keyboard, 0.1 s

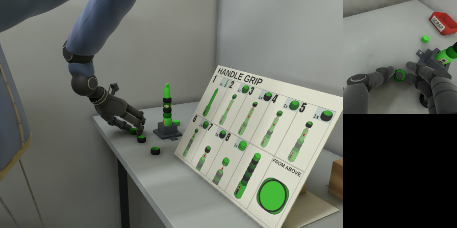R -139 405 1060, 45 72 52, 87 -21 -45, 25, tips 0 -23 176, 15 23 178, -15 26 179. Camera 431, 0 32 95, 100 0 0

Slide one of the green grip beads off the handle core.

> z12 thumb 0 -2 0 index 0 1 0
